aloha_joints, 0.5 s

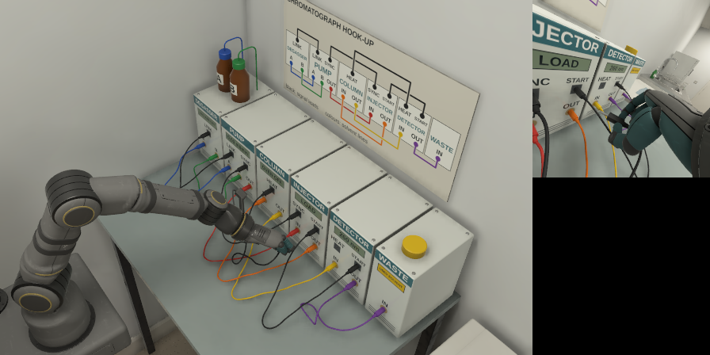R joints 36 21 25 110 89 -34 -47, 554 -198 133, 42 -6 -90, 33 -92 22, 2, tips 15 29 90, 16 48 91, 6 38 53. Torso joints 536. Base. Camera 20 -854 1163, 44 59 -68, 79 -61 -1
[0.635, 0.362, 0.437, 1.915, 1.554, -0.586, -0.813, 0.02, 0.015, 0.029, 0.090, 0.016, 0.048, 0.091, 0.006, 0.038, 0.053, 0.536, 0.000, 0.000, 0.000]

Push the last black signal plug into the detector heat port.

[0.650, 0.740, 0.461, 1.348, 1.895, -0.762, -1.021, 0.00, 0.017, 0.041, 0.083, 0.018, 0.036, 0.084, 0.006, 0.038, 0.054, 0.536, 0.000, 0.000, 0.000]
